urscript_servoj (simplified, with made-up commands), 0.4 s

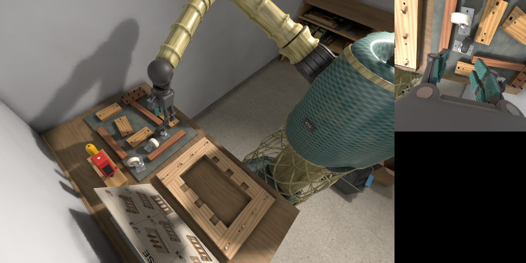R joints 126 45 44 105 -70 -67 20, 736 -274 1014, 1 -1 -100, 44 -90 1, 57. Torso joints 665. Base. Camera 821 259 1652, -25 -52 -81, -94 33 8
servoj([2.2017, 0.7826, 0.7719, 1.8373, -1.2212, -1.1720, 0.3560])
rq_move(124)
set_torso([0.665])
set_base([0.000, 0.000, 0.0000])

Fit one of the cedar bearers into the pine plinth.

servoj([2.1728, 0.7283, 0.7587, 1.9136, -1.2539, -1.0911, 0.4608])
rq_move(150)
